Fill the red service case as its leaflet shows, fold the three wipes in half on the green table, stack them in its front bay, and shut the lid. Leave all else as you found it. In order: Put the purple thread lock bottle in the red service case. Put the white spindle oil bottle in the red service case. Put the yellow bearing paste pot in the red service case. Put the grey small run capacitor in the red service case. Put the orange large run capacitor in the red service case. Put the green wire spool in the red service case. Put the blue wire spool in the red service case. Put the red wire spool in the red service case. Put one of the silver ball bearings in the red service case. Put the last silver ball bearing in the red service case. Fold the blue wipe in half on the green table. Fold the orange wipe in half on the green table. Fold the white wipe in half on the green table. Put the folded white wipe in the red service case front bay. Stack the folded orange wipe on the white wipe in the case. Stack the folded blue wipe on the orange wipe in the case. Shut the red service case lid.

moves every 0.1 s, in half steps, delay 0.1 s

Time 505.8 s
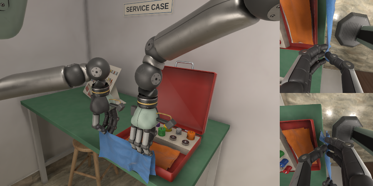C518 R506580366500600499439499420000t500494643i523505645m500511646r477506645e548475317 L470580394505600506440508421000t500506643i523494645m500489647r477495645e379537373

R512530516 L512530519497500503500
R516528523 L516526523
R520524528 L519524526499500501500
R521522529 L520524531497500503500
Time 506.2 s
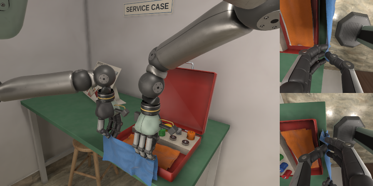C518 R510587372500600499439499420000t500494643i523505645m500511646r477506645e546479320 L474587399503600504439505421000t500506643i523494645m500489647r477495645e384537374

R521522529501500499500 L521524532
R521522529 L523522531497500500500
R523522531 L523520531
R523518531 L523518531
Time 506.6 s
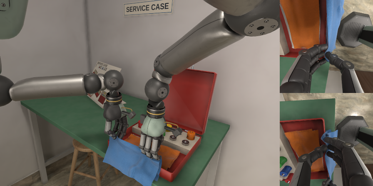C518 R515592379500600499439500420000t500494643i523505645m500511646r477506645e544481324 L479593406502600502439503420000t500506643i523494645m500489647r477495645e392536376

R523516531 L523518534500500500500
R521516532 L521516532
R523516531 L523514531500500500500
R521514529 L521514529
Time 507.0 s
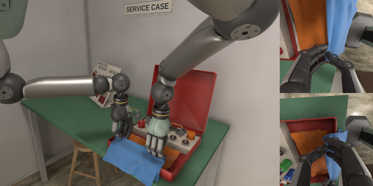C518 R520596385500600499439500420000t500494643i523505645m500511646r477506645e541482327 L484596412502600501439502420000t500506643i523494645m500489647r477495645e397535379

R520512528 L520512531499500501500
R520510528 L520512528
R522510526 L519510526
R517510525 L517510528500500500500
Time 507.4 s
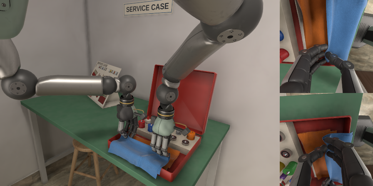C518 R525599392500600500439500420000t500494643i523505645m500511646r477506645e537484334 L490600419501600500439501421000t500506643i523494645m500489647r477495645e406533384

R517508525501500499500 L519510526
R516508523 L516508523
R513508520 L513506520500500500500
R512506516 L512506516
